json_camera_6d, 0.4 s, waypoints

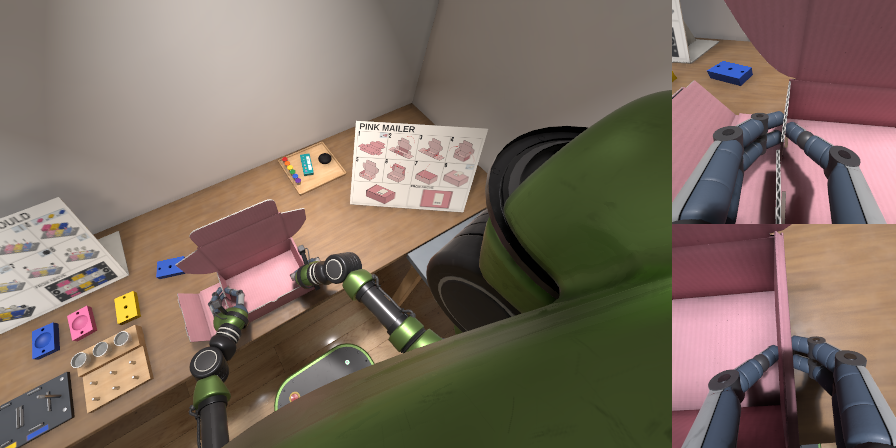R -102 142 925, -26 2 97, 87 -42 24, 8, tips 0 -12 147, 12 14 145, -12 13 144. L -333 206 869, -45 -46 77, 87 -41 26, 0, tips 0 8 144, 12 -8 147, -12 -7 146. Base. Camera 914, 0 -50 -87
{"right": {"position": [-0.102, 0.142, 0.925], "rotation": [-0.415, -0.905, -0.094, 0.873, -0.425, 0.239], "gripper": 0.008, "thumb": [0.000, -0.012, 0.147], "index": [0.012, 0.014, 0.145], "middle": [-0.012, 0.013, 0.144]}, "left": {"position": [-0.333, 0.206, 0.869], "rotation": [-0.197, -0.788, -0.583, 0.871, -0.414, 0.265], "gripper": 0.000, "thumb": [0.000, 0.008, 0.144], "index": [0.012, -0.008, 0.147], "middle": [-0.012, -0.007, 0.146]}, "base": [0.000, 0.000, 0.000]}

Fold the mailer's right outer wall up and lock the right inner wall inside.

{"right": {"position": [-0.101, 0.143, 0.928], "rotation": [-0.412, -0.906, -0.094, 0.874, -0.422, 0.239], "gripper": 0.000, "thumb": [0.000, 0.021, 0.128], "index": [0.012, -0.007, 0.136], "middle": [-0.012, -0.006, 0.136]}, "left": {"position": [-0.334, 0.205, 0.867], "rotation": [-0.200, -0.761, -0.617, 0.871, -0.426, 0.243], "gripper": 0.016, "thumb": [0.000, 0.021, 0.144], "index": [0.012, -0.020, 0.147], "middle": [-0.012, -0.020, 0.146]}, "base": [0.000, 0.000, 0.000]}
